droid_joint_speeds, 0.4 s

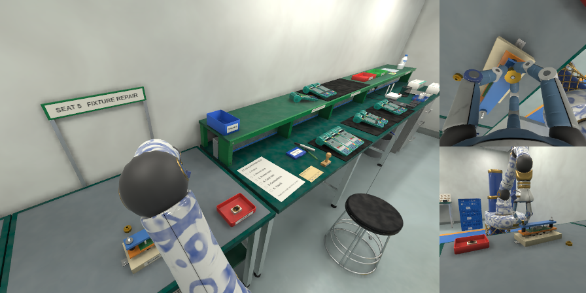R joints -21 30 -38 103 22 55 152, 509 -65 108, 1 1 -100, -100 -3 -1, 21, tips 0 -18 145, 18 0 144, -15 13 145. Torso joints 431. Base. Camera 13 98 723, 68 -49 -54, -58 -81 0

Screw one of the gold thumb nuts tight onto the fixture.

[0.01, 0.01, 0.00, -0.01, 0.01, 0.00, -0.01, 0.96, 0.000, 0.000, 0.000, -0.002, 0.004, 0.000, 0.000, 0.000, 0.000, 0.000, 0.000, 0.000, 0.000]
